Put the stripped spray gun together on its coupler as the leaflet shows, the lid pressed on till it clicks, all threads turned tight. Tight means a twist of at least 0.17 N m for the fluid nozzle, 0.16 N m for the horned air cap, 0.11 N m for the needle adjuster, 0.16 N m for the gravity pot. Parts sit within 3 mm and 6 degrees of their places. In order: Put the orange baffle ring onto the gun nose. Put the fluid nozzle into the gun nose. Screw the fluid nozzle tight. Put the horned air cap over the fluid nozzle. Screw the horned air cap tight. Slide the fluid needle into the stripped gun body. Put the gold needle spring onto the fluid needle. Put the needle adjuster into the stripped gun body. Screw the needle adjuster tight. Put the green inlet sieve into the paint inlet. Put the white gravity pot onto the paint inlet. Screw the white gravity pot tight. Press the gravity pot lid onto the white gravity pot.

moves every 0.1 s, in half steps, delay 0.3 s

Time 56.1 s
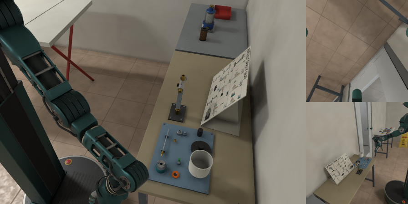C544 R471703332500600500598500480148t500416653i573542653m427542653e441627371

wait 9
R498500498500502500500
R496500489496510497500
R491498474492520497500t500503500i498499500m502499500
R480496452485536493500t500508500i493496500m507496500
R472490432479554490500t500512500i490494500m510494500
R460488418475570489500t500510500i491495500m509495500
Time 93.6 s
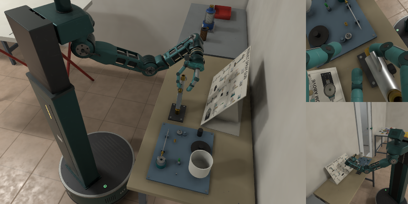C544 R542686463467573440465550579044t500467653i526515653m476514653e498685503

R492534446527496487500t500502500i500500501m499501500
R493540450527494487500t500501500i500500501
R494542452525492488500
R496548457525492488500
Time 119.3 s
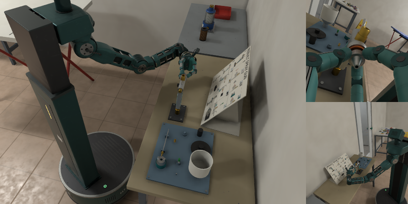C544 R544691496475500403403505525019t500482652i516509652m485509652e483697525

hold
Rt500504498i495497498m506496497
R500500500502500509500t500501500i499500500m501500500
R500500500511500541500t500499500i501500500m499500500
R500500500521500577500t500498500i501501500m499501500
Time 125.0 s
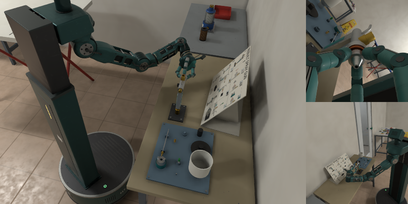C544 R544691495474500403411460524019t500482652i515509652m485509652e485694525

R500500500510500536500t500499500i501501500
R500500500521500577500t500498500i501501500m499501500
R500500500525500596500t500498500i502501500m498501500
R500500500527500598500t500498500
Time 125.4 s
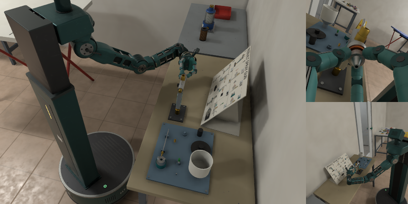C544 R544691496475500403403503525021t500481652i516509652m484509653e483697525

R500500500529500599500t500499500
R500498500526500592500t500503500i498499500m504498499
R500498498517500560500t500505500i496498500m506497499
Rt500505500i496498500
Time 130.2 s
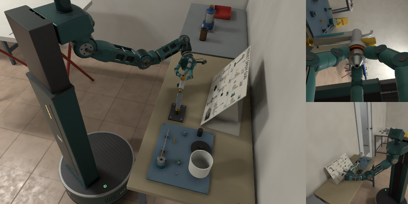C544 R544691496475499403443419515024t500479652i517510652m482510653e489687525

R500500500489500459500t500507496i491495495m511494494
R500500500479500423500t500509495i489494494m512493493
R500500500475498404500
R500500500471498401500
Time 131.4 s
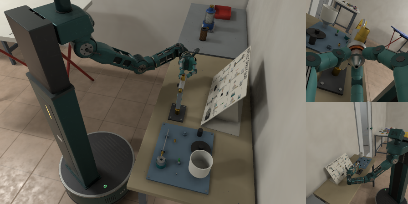C544 R544691495475500403403503525021t500481652i516509652m484509653e483697525

R500498500526500600500
R500500500526500592500t500502500i498499500m503498499
R500500498518502558500t500504500i496498500m505497499
R500500498508502522500t500504500i500500501m505497500
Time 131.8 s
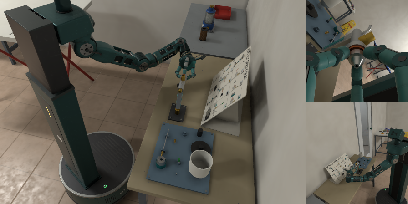C544 R544691495475499403420444521024t500479652i517510652m482510653e486693525

R500498500t500501499i498499499m502499499
R500498500499500492500t500503498i493496496m506496496
R500498498489500459500t500507496i490494494m510495494
R500500500479500423500t500506498i493496497m508496496
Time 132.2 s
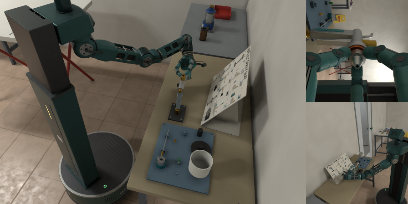C544 R544691495475499403452413513021t500481653i517510653m484509653e491685525

R500500502473500404500t500505498
R500500502471500401500t500505498i493496497m509495496
R500500500471500401500t500506497i491495496m510494495
R500500500474498408500t500505498i493496497m508495496
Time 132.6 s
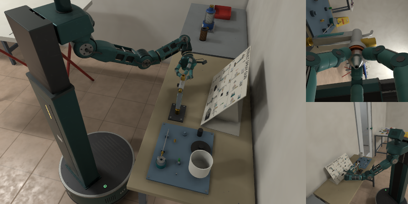C544 R544691495474500403431430518020t500481652i515509652m485509652e488690525

R500500502482498442500t500502500i498499499m503498499
R500500500495498485500t500499500i501500500m499500500
R500500500510500536500t500498500i501501500
R500500500521500577500t500498500i502501500m499501500
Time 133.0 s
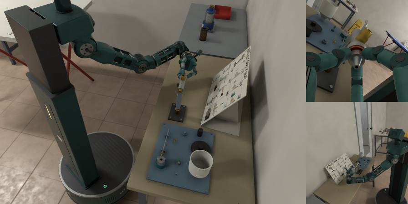C544 R544691495474501403404494526019t500482652i515509652m484509652e483696525

R500500500525500596500
R500500500526500600500
R500500500527500598500
R500498500526500592500t500502500i498499500m503498500
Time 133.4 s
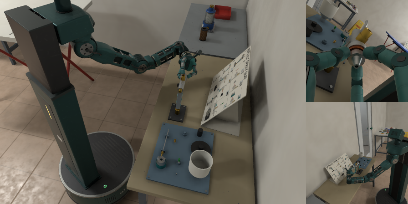C544 R544691495475500403406478525024t500479652i517510652m483510653e484696525

R500498498517500560500t500504500i496498500m505497500
Rt500505500
R500500500502502502500t500499500i496498500m501500499
R500500500499502492500t500503499i496498498m506497497
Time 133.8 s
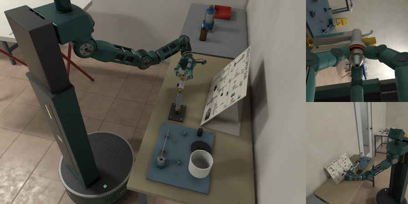C544 R544691495475499403443419515024t500479652i518510652m483510653e489688525

R500500498489500459500t500507497i492495496m510494495
R500500500479500423500
R500500500475500404500i493496496
R500500500473500402500t500507497i492495495m510494495
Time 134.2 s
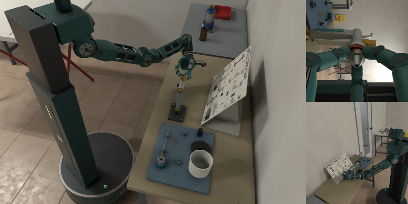C544 R544691495475500403451414513021t500480653i515509653m484510653e491685525

R500500500471500401500i491495495m512493494
R500500500472498408500t500508496i489494494
R500500500482498442500
R500500500492498478500
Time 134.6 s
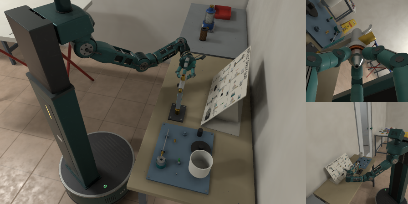C544 R544691495474501403411460524020t500481652i515509652m484509653e485694525

R500498500499500496500t500507497i491495496m511494495
Rt500505498i493496497m509495496
hold
Rt500504498i494497497m507496497
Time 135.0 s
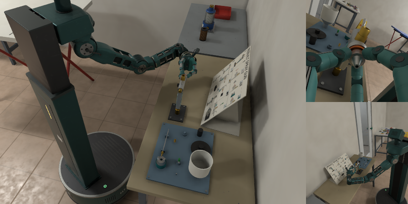C544 R544691495475500403403505525019t500482652i515509652m485509653e483697525

Rt500501499i498499499m502499499
R500498500501500508500t500499500i501500500m499500500
R500500500511500541500t500499500
R500500500521500575500t500498500i502501500m499501500
R500500500526500594500t500498500i502501500m498501500
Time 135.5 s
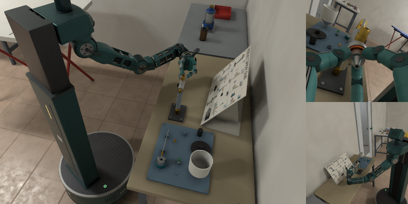C544 R544691495475500403403505525020t500481652i515509652m484509653e483697525

R500500500526500600500
R500500500528500601500
R500500500526500592500t500503500i497498500m505497499
R500498500517500560500t500505500i496497500m506496499
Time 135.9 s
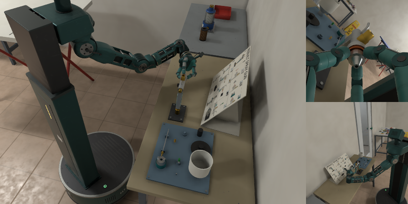C544 R544691495475500403411461523025t500479652i517510652m482510653e485694525

Ri495497500m506496499
Rt500501500i498499499m502499499
R500500498498502489500t500504498i494497497m506496497
R500500498489502457500t500507496i490494494m510494494
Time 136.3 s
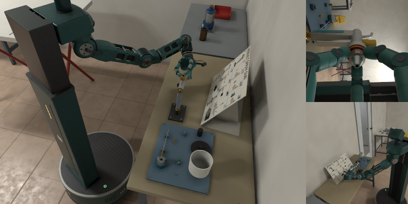C544 R544691495475499403451414513022t500481652i517510653m484509653e490686525

R500500500479500425500t500509496i489493494m513493493
R500500500474498406500
R500500500473498402500
R500500500471500401500
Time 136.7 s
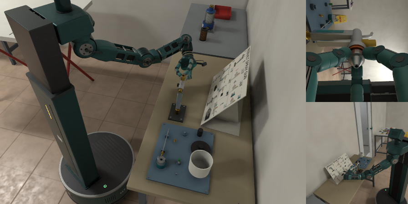C544 R544691495474500403443419515020t500481652i515509652m484509653e490687525

R502500500472500408500t500506497i492496496m509495495
R502500500482498442500t500502499i497499499m503498499
R502500500495498483500t500499500i501500500m499500500
R500500500510500536500t500498500i501501500
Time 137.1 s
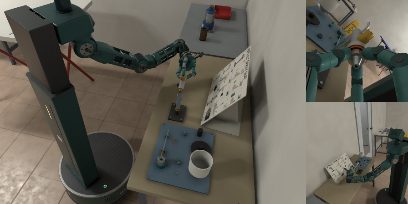C544 R543691495474500403406478525019t500482652i515509652m485509653e484696525

R500500500521502577500t500498500i501501500m499501500
R500500500525500596500t500498500i502501500m498501500
R500500500529500599500t500498500
R500500500529500599500t500499500
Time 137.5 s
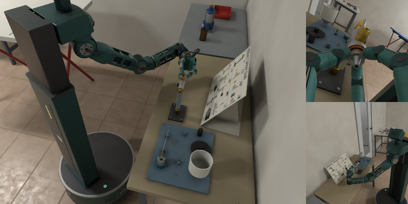C544 R544691495475500403403494525022t500480652i516510653m483510653e483697525

R500498500526500592500t500503500i497498500m504498499
R500498498517500560500t500505500i495497500m506497499
hold
R500500500t500501500i498499499m502499499
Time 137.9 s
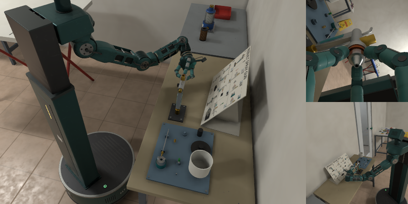C544 R544691495475499403431430518027t500478652i518510653m482511653e488690525

R500500500498500491500t500504498i494497497m506497497
R500500500489500459500t500507496i490494494m510494494
R500500500479500423500t500509496i488493494m512493494
R500500500475500404500m512493494
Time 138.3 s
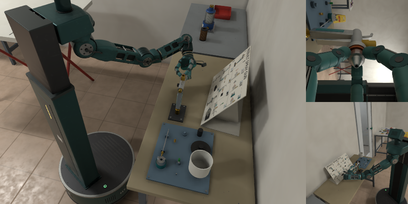C544 R544691495475500403452413513021t500480653i516509653m484509653e491685525

R500500502473500402500
R500500502471500401500
R500502500472498408500
R502500500483498440500
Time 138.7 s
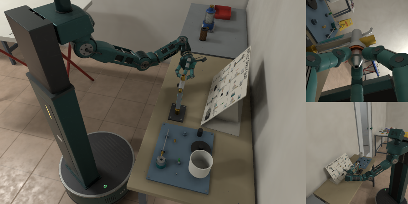C544 R544691495474500403420444521019t500482652i515509652m485509652e486692525

hold
R502500500499500496500
hold
hold
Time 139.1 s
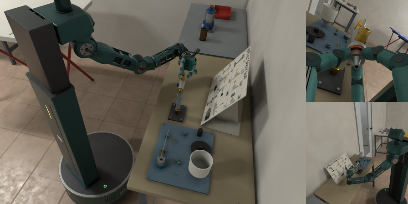C544 R544691495475500403403500525019t500482652i515509652m485509652e483697525

Rt500505498i492496496m509495496
R500500500500500502500t500502500i497499499m503498499
Rt500499500i501500500m499500500
R500500500502500509500t500499500i501501500m499501500
R500500500511500541500t500498500i501501500m499501500
R500500500521500575500t500498500i502501500m498501500
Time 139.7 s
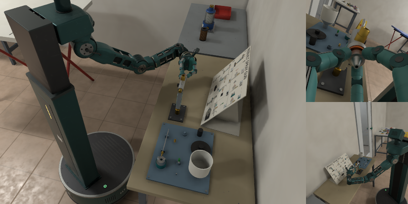C544 R544691495475500403403505525020t500481652i515509653m484509653e483697525

R500500500526500594500t500498499
R500500500527500598500t500499499
R500500500526500600500i502501500
R500498500526500592500t500502501i496498500m504498500
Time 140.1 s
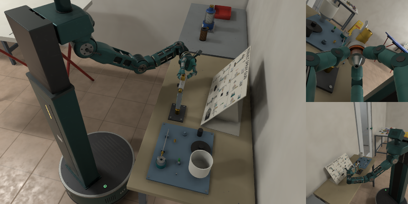C544 R544691495475500403406477525024t500479653i517510653m482510653e484696525

R500498498518502558500t500507501i495497500m506497500
R500498500508502522500t500504500i495497499m506497499
R500500500t500501499m503498498
R500500500500500498500t500511494i484491491m517490490
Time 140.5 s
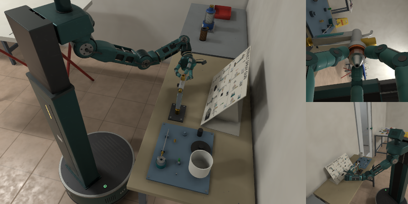C544 R544691495475499403444419515026t500478652i518510653m482511653e489688525

Rt500522488i472484480m528484480
R500500500498500491500t500529482i464479470m536479470
R502500500489500459500
R502500502479500425500
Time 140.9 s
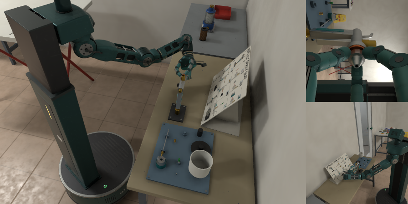C544 R544691495475500403452413513020t500481652i515509653m484509653e491685525

R500500502474498406500
R500498500474498400500
R500498500472500399500
R500498502474500406500
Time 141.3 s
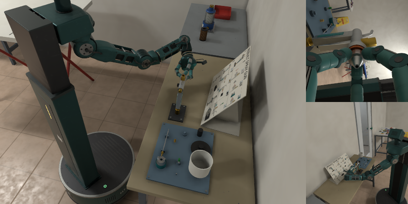C544 R544691495474500403437424517018t500483651i514508652m485509652e488690525

R500502502483498440500
R502506500i468482473m538479469
R502506498497498493500
hold
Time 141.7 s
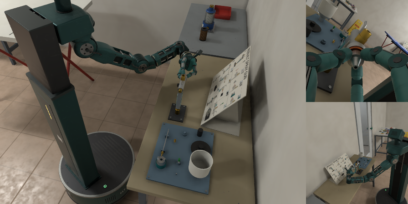C544 R543690495474500404404493526017t500483651i512507652m483510653e484696525

Ri469483474m538478468
R504506499t500521488i475487482m531482478
R504506499498498500500t500508497i491495495m511493495
Rt500499500i501500500m499500500
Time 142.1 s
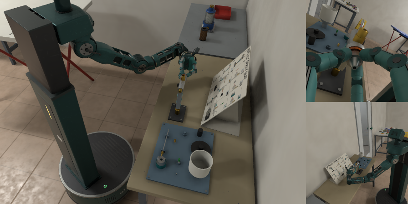C544 R543690495474500403404504526017t500482651i511507651m483510653e483697525

Rt500499500m499501500
R500506498502500509500t500498500i500500499m498501500
R498504500512500545500t500497500i500500499m498501500
R498502500523500586500t500499500
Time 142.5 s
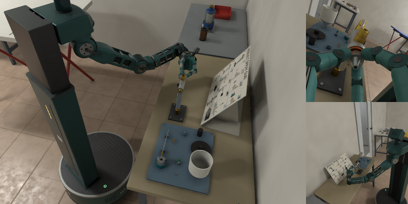C544 R544691495475500403403504525021t500481652i514508652m482510654e483697525

R500500500529500607500
R502500498530500605500t500498501i501500500m505497499
R502500500520500569500t500498501m507496499
Rm507496499
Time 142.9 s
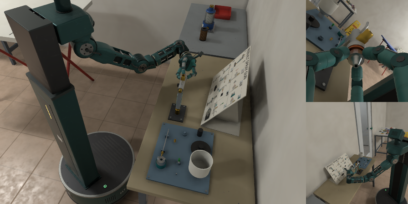C544 R543691495475499403410464524025t500479652i516509652m480512654e484696525

Rt500505498i494496497m507496496
Rt500517492i479488488m521488486
R500500498501500496500t500526486i468482477m532482475
R502500500498500489500t500527484i466480472m535480470
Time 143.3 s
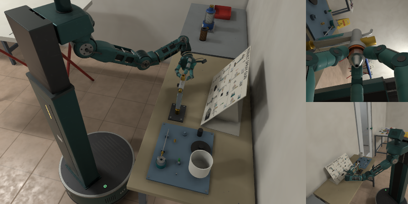C544 R544691495475499403432429518024t500477653i517510652m484509654e488690525

R502500500488500455500
R502502500477500416500i467481473
R502502500469498393500i468482474
R504502501471498393500m534480471
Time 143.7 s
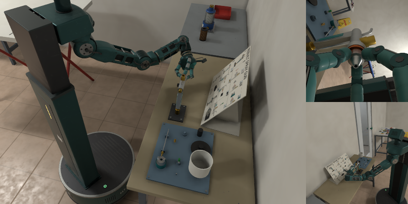C544 R543691495474500403428434519017t500482651i514508651m486508652e488690525

R504500501480498429500
R502496500492498468500t500525485i465480472
hold
hold
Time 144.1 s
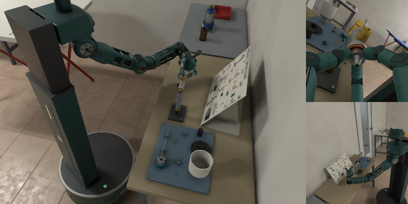C544 R544691495474500403403498526018t500482651i515509652m485508652e483696525

Ri467482473
Rt500518490i474486481m529483479
Rt500506497i490495495m511494495
R500502500t500499500i501500500m499500500
Rt500499500m499501500
Rt500498500i501501500m498501500
R500502500498500500500t500498500i501501500m498501500
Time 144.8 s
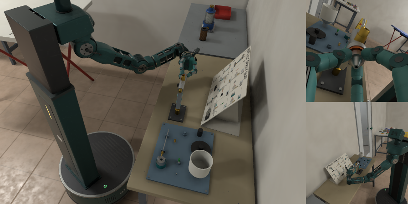C544 R544691495474501403403504526018t500483650i514508652m484509653e483696525

Rt500498500i501501499m498501500
hold
R500498500t500501500
hold
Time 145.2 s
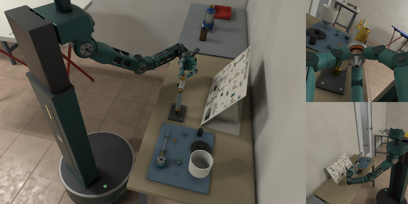C544 R544691495475500403403505525024t500480651i517510652m482510653e483697525

hold
Rt500499501i503501501m498501500
Rt500498501
R501500504502500502500
R502500509501500506500t500496500i503502500m498501499
R503498517503500515500t500493500i506503500m496503499
R506496525506500525500t500496501i502501500m498501500
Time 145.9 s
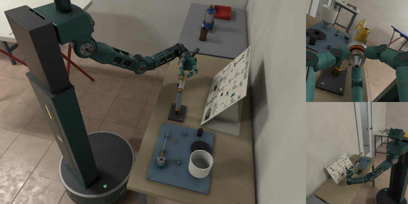C544 R544691495475500403403505525028t500479651i519511652m479512653e483697525

R508484534507498538500t500493501i506503500m495503500
R512472537509498552500t500489500i509505500m491505500
R514456525508494567500t500490500i509505500m491505500
R518446503509490575500
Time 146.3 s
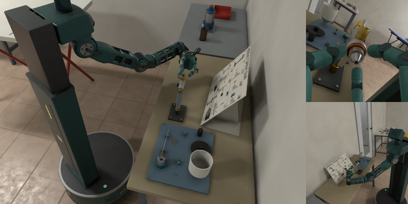C544 R544691498475499403403494525037t500473652i523513652m476514652e484694527

R525448472510486579500i503502500
R533452443510482579500t500499500
R540468416509476575500
R545480398510472567500
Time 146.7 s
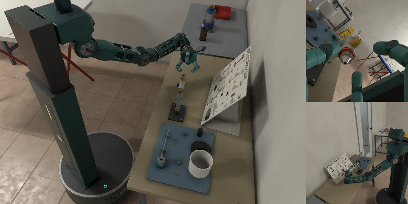C544 R547683503480494402414452520057t500463652i532518652m468519652e487687530

R544494384510472559500
R541498377507470552500
R533504376504470547500
R527506375502468543500
